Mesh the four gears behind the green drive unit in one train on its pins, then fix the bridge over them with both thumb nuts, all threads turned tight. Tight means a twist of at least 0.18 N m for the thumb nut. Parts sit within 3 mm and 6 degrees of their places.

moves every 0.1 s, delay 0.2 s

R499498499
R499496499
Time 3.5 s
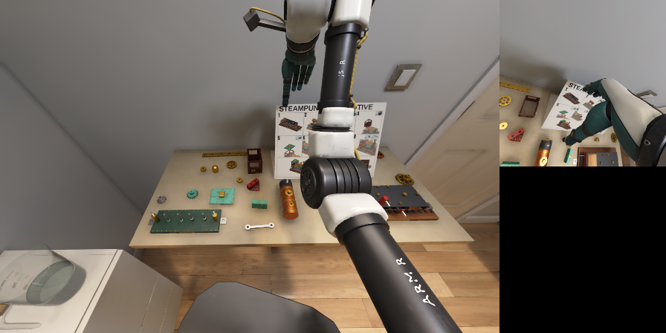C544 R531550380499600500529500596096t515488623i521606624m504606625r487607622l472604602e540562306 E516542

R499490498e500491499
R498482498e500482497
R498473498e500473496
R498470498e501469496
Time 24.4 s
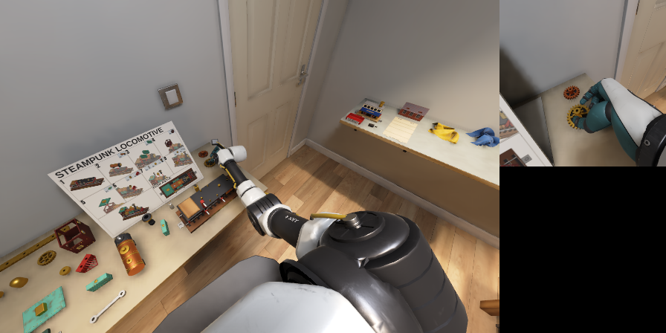C547 R452659413430571502502500600017t515525625i516569626m506544574r490540566l479540559e513615313 E466548

hold
R500498498
hold
hold
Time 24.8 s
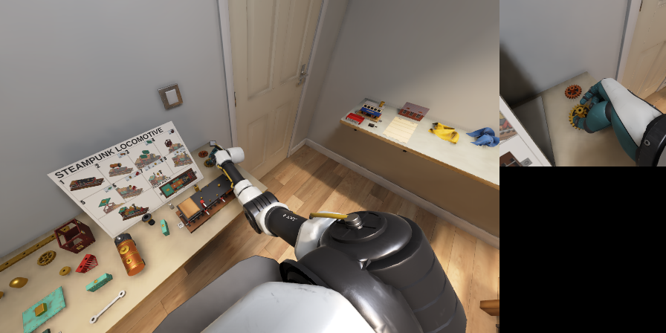C547 R451661413430571502502500600017t515525625i516569626m506544574r490540566l479540559e512614313 E466548

hold
Rt500506500i500494500
hold
Rt500506500i500494500
Rt500506500i500494500
Rt499506500i500494500
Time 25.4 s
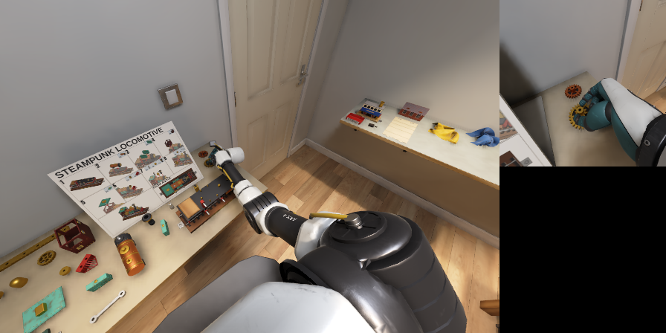C547 R451661413430571502502500600009t515530625i516563626m506544574r490540566l479540559e512614313 E466548

Rt499504500i500494500
Rt500504499i500496499
Rt501508497i501492497m500500499r500500499l500500499
Rt501512496i502489496m500500497r500500497l500500497
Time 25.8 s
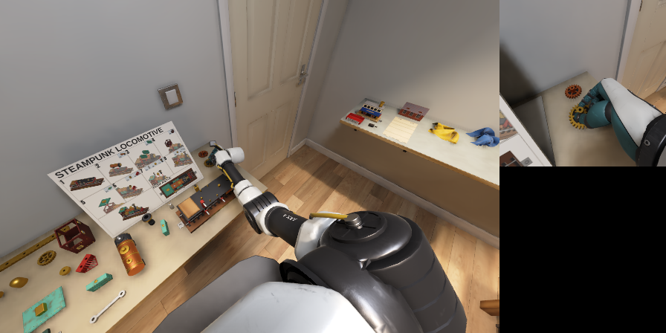C547 R451661413430571502502500600004t515533626i515560627m506544574r490540566l479540559e512614313 E466548

hold
Rt501513496i502489496m500500497r500500497
Rm500500497r500500497l501501498
Rm500500497l501501498
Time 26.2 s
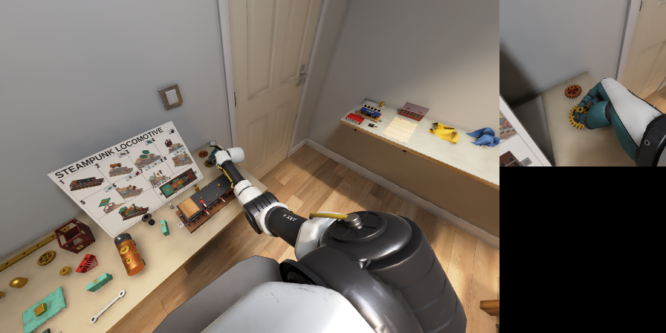C547 R451661413430571502503500600003t515534625i516559626m506544571r490540563l478540557e512614313 E466548

Rm500500497r500500497l501501498
Rm500500497r500501497l500500498
hold
Rm500500497r500501497l500500498
hold
Rt502512497m500500497r500501498l500501498
hold
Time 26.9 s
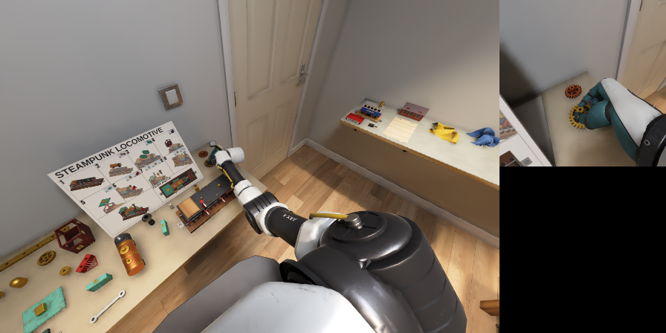C547 R451661413430571502502500600003t515534625i516559626m506544565r490541557l478541552e512614313 E466548

hold
R500497498m500501499r500502499
hold
hold
hold
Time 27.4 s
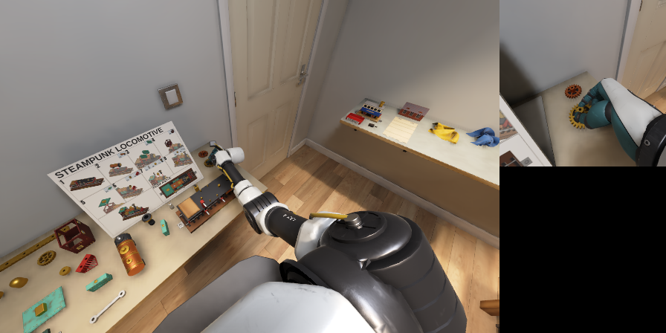C547 R451661413430571502502500600003t515534625i516559626m506545563r490543556l478542551e513615313 E466548

R500494499
R500489499
R500480499
R501473497
R507466489
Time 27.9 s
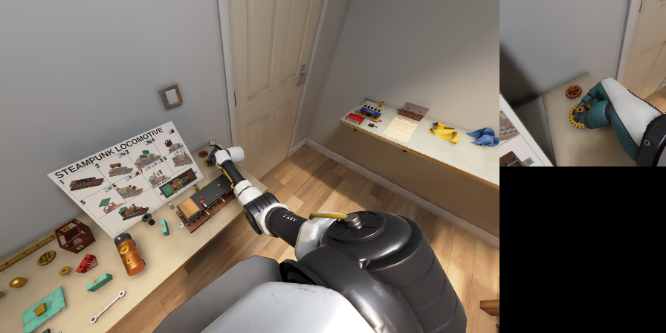C547 R451659413430571502502500600003t515534625i516559626m506545563r490543556l478542551e513615312 E466548

R514464479
R521466469500499501500
R525470463
R528474460500498500500
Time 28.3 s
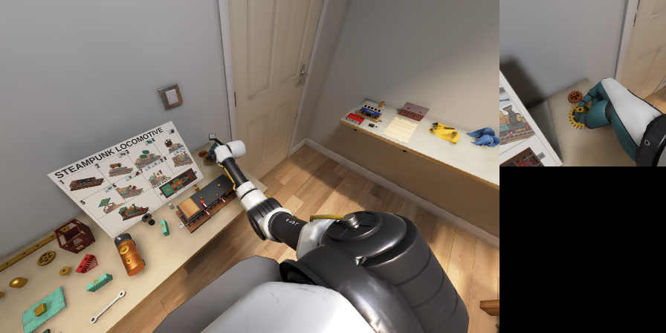C547 R455646408430571502503500600003t515534625i516559626m506545563r490543556l478542551e519621306 E466548

R528476460500498500500
R528478460
R526480462500498501500
R522482467
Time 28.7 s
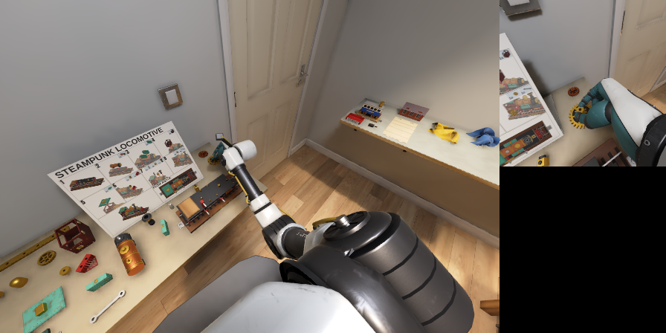C547 R465637394429571501501500600003t515534625i516559626m506545563r490543556l478542551e531628296 E466548

R517486475499498500500
R509491485
hold
R499498498
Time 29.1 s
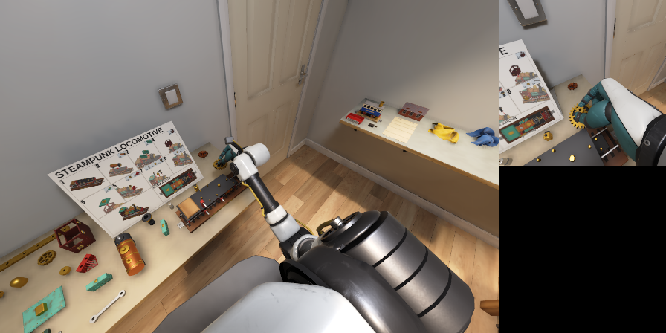C547 R473631382429571500500500600003t515534625i516559626m506545563r490543556l478542551e541630291 E466548

hold
hold
B500500502
B500502507
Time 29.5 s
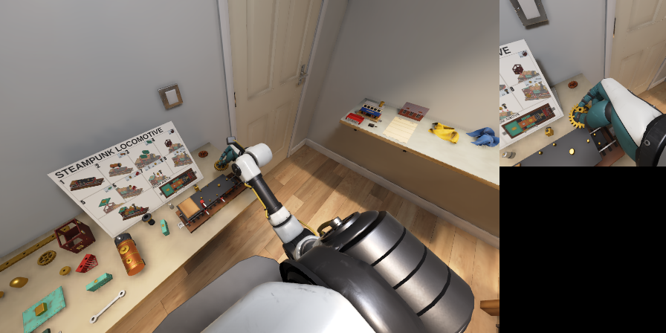C547 R473631381429571499499501600003t515534625i516559626m506545563r490543556l478542551e541630291 E466548

B499504516
B499507525
B498509533
B498511541
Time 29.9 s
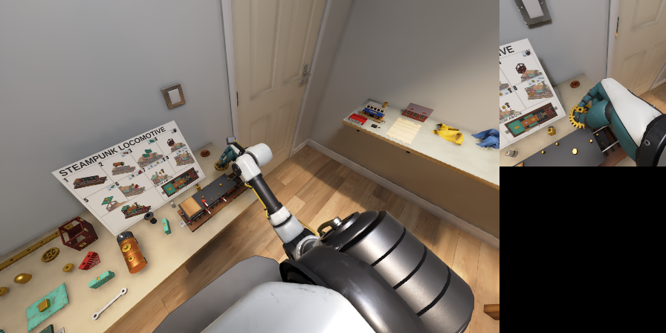C547 R473631381429571499499501600003t515534625i516559626m506545563r490543556l478542551e541630291 E466548

R499498499 B497513549
B497515556
B496517562
B496518568
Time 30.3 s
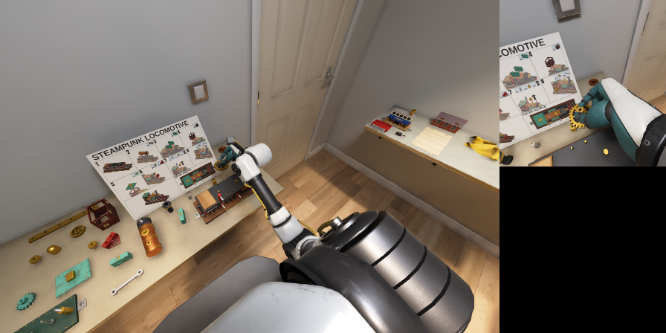C547 R473631381429571499499501600003t515534625i516559626m506545563r490543556l478542551e541630291 E466548

B495520573
Rt503512496 B495521577
B495521579
B495522583
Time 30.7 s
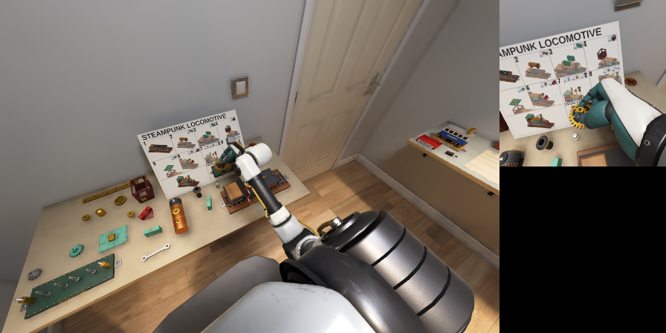C547 R473631381429571499499501600003t515534625i516559626m506545563r490543556l478542551e539630291 E466548

B495522585
R500498498501500500500 B495522584
B494523584
B494523583
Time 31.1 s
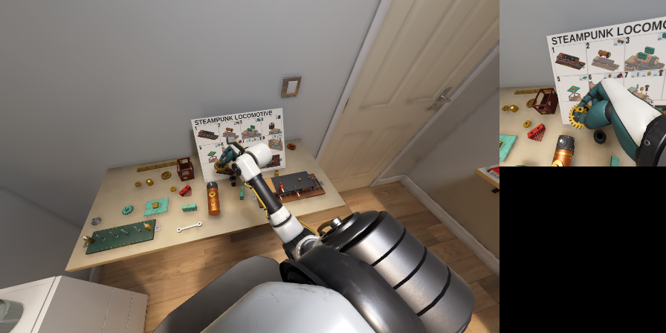C547 R473631382429571499499501600003t516534625i516559626m506545563r490543556l478542551e541630291 E466548

B495522581
B495520578
B495519574
B496518568
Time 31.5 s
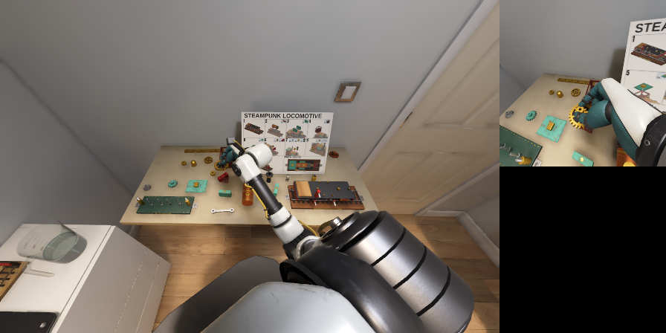C547 R474631382429571499499500600003t516534625i516559626m506545563r490543556l478542551e539630291 E466548

B497517563
B497516559
R499498499 B497514552
B497512544
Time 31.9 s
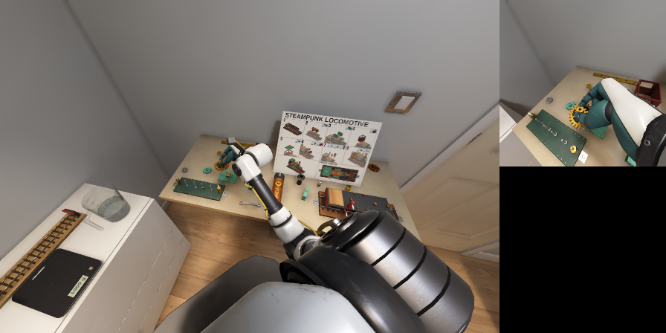C547 R474631382429571499499500600003t516534625i516559626m506545563r490543556l478542551e540630291 E466548

B498510536
B498507527
B499505519
B500503511
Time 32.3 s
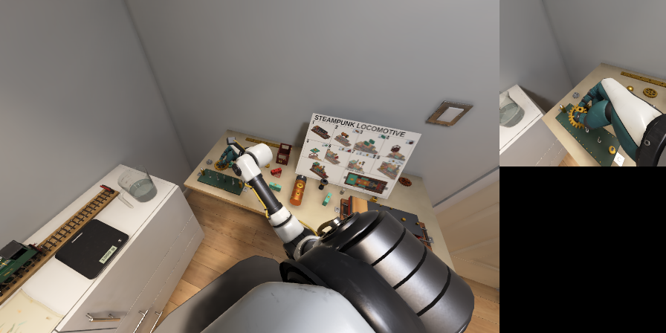C547 R474631382429571499499500600003t516534625i516559626m506545563r490543556l478542551e541630292 E466548

hold
hold
hold
hold
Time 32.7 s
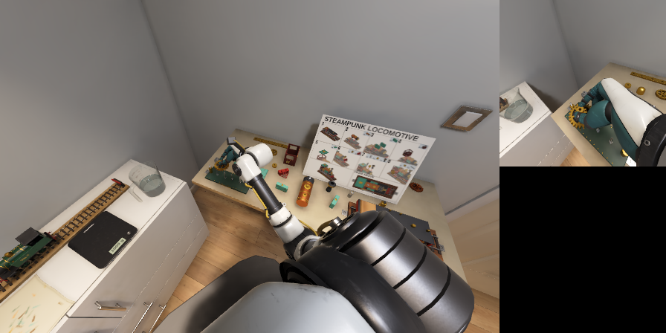C547 R474631382429571499499500600003t516534625i516559626m506545563r490543556l478542551e542630291 E466548

hold
R500507504500499500500
R501517510500498500500
R502527513500497500500
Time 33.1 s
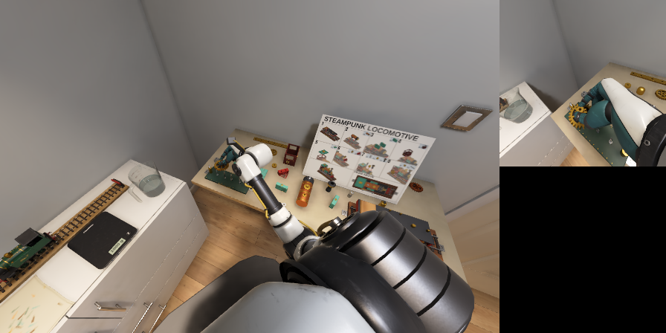C547 R473631382429571499499500600003t516534625i516559626m506545563r490543556l478542551e542630291 E466548

R501529512500497500500t501511497
R500526506
R500519502
R500510498
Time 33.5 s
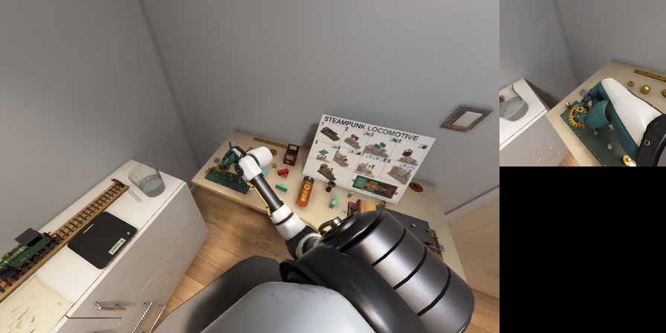C547 R474642386429571496495500600003t516534625i516559626m506545563r490543556l478542551e543629293 E466548

hold
hold
hold
hold
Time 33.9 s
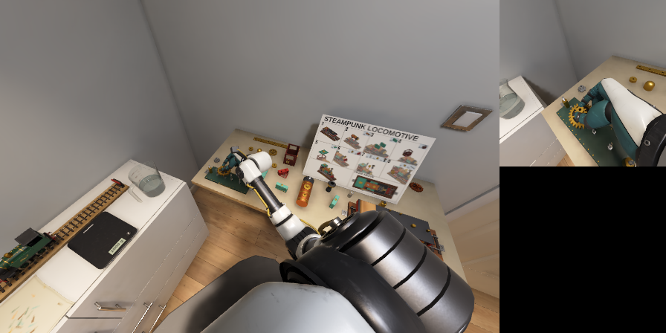C547 R474646387429571496495500600003t516534625i516559626m506545563r490543556l478542551e543630292 E466548

hold
hold
hold
R499498499
hold
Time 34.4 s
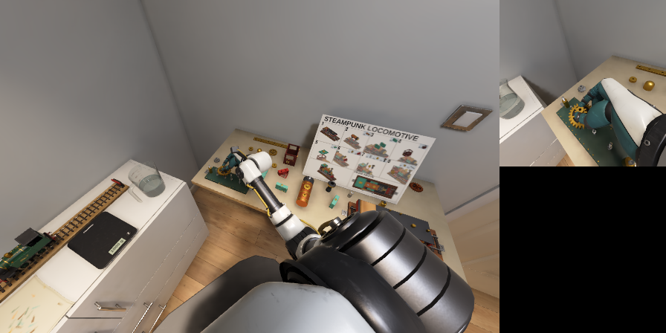C547 R474646387429571496495500600003t516534625i516559626m506545563r490543556l478542551e543630292 E466548

hold
hold
R499499499501500499500
R498500499501500497500
R498501498
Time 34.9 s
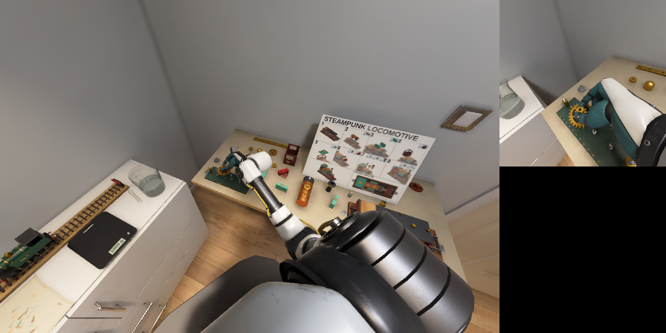C547 R474646387429571497495500600003t516534625i516559626m506545563r490543556l478542551e543630292 E466548

R498502498500500498500
R499504499
R500504499
R500504499
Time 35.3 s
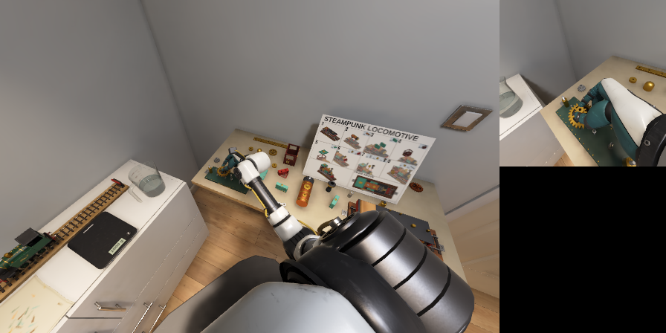C547 R474647387431573497495500600003t516534625i516559626m506545563r490543556l478542551e541630292 E466548

R500504499
R499504499
R499504499
R500504499
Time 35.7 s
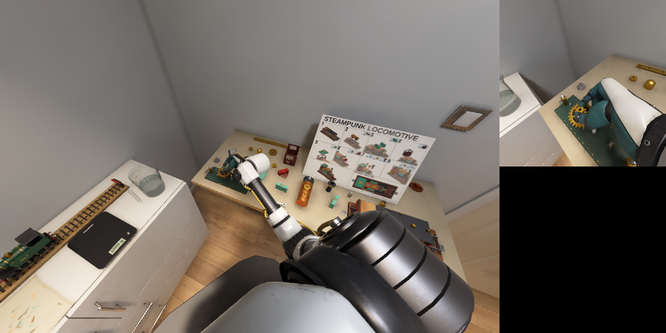C547 R474649387432573497495500600003t516534625i516559626m506545563r490543556l478542551e541630291 E466548

R500504499
R500504499
R499504499
R499504499
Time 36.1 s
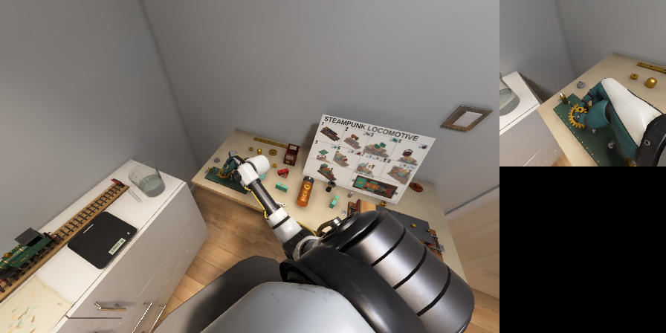C547 R474652387432573497495500600003t516534625i516559626m506545563r490543556l478542551e541630291 E466548

R499504498
R500504498
R500504499
R500504499
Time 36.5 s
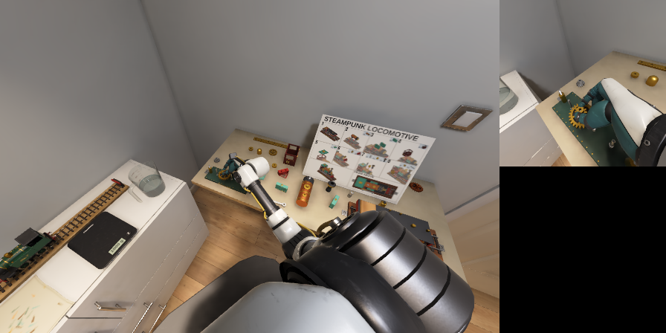C547 R474654387432573497495500600003t516534625i516559626m506545563r490543556l478542551e541631290 E466548

R499504499
R499504499
R499504499
R500503499
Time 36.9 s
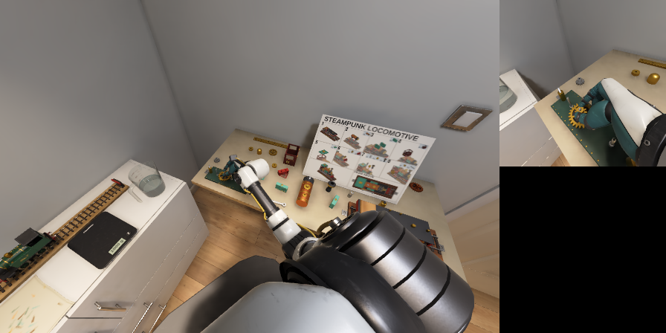C547 R474657387432573497495500600003t516534625i516559626m506545563r490543556l478542551e540631290 E466548

hold
hold
hold
hold
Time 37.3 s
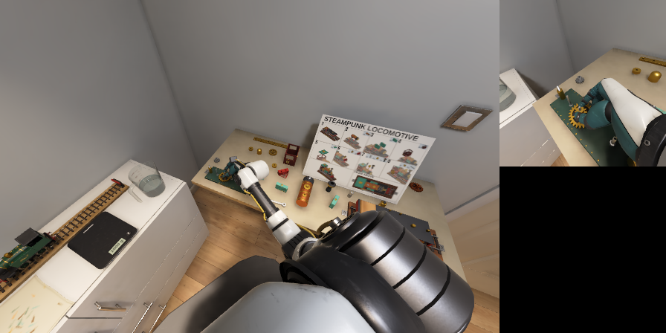C547 R474658387432573497495500600003t516534625i516559626m506545563r490543556l478542551e540631290 E466548

hold
R500499499
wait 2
R499500499t500506498i500494498
Rt499500500i500499500
Rt500498500i500502500
Rt500496500i500504500
Rt500494500i500507500m500500502r500499502l500499501
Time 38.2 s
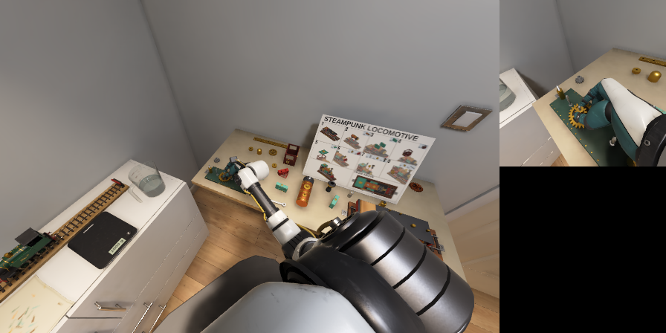C547 R474658387432573497495500600006t516533625i516560626m506545563r490543556l478542551e540631290 E466548

Rt499494500i499506500m500498506r500496504l501497503
Ri499503500m500499504r500499505l501498505
Rt499500500i499500500m500499506r500499503l501499503
R499491500m500501504r500500506l500500502
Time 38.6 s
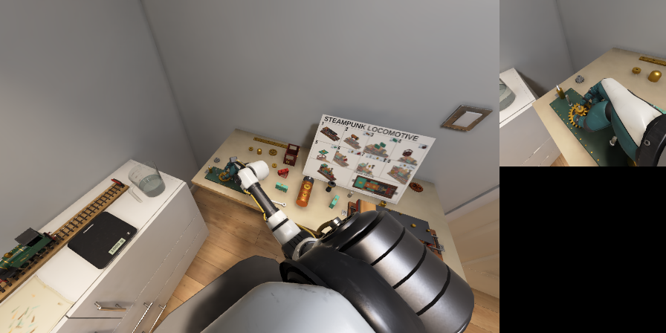C547 R474658387432573497495500600014t515526625i515567626m506544567r490541559l478539554e540631290 E466548

R499479500m500501504l500500502
R498472511501501500500t500501499m500500502r500499504
R495475528500504501500m500500502r500500502
R491483545500506501500m500500502l501500502
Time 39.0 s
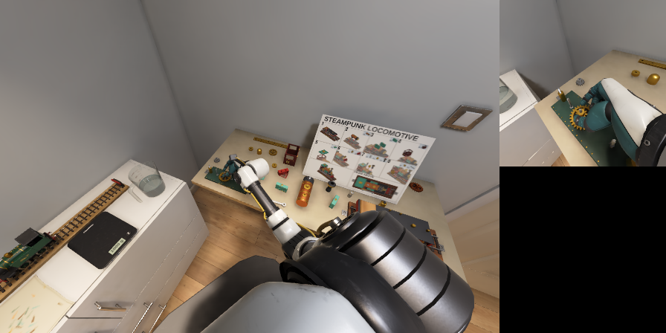C547 R473653388432573498496499600013t515528625i515566626m506544571r490540565l478539557e540630292 E466548

R489492554500507502500m500500502
R489499554500507501500
R491505549500507501500l500500501
R493510535500505501500m500500501l500500501
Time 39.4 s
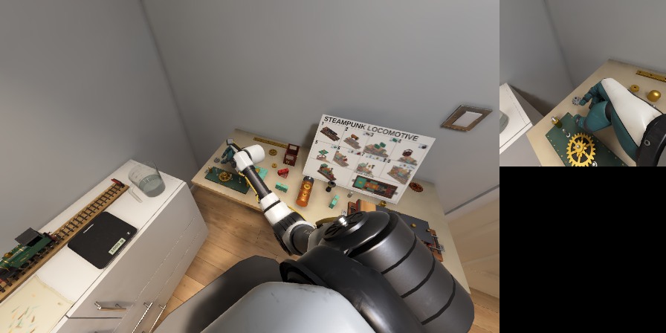C547 R470649407430571503504500600012t515528624i515566626m506544573r490540566l479539559e531624306 E466548

R496515517
R499514504
R500507499501501500500
hold
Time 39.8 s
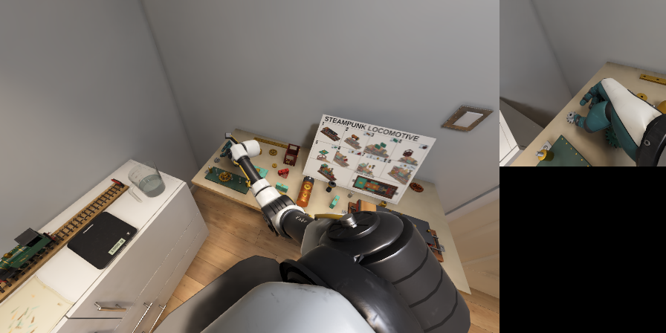C547 R469654417429571505508500600012t515528624i515566626m507544574r490540566l479539559e526618313 E466548

hold
hold
hold
hold
hold
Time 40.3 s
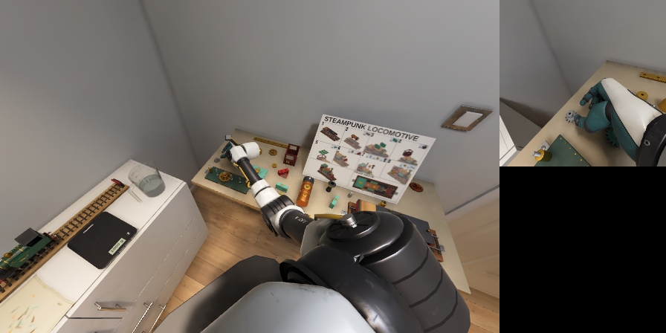C547 R469655417429571506509500600012t515528624i515566626m507544574r490540566l479539559e525618313 E466548

hold
hold
R500498498
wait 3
R493503498t500497500i500503499
R487509498
R482513499
R483513500i500501500
R485512499t500499500
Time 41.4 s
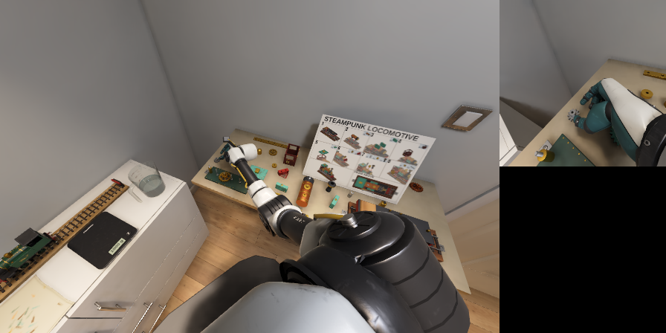C547 R465658417429571506509500600016t515525624i515569625m507544574r490540566l479539559e521617313 E466548

R489510499
R493505499
hold
hold
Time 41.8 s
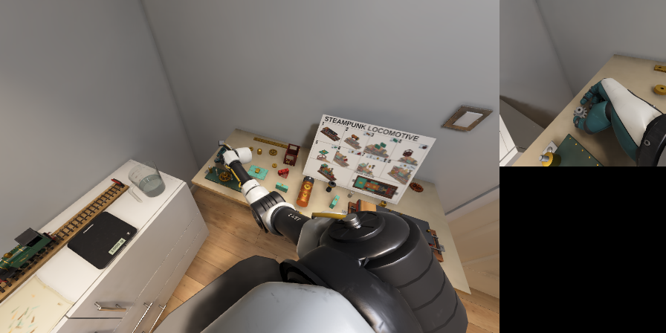C547 R460663418429571506508500600017t515525624i515569625m507544574r490540566l479539559e517615314 E466548

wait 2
Rt500504500i500497500
hold
Rt500504500i500497500
Rt500503500i500496500
Rt500503500
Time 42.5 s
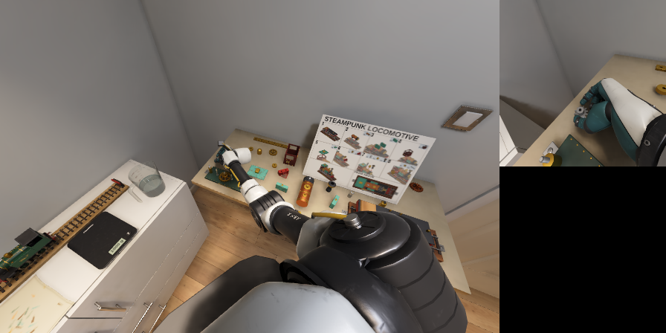C547 R460663418429571506509500600013t515528624i515567625m507544574r490540566l479539559e517615314 E466548

Rt500503500i500496500
Rt500503500i500496500
Rt500503500i500496500
Rt500503500i501496500
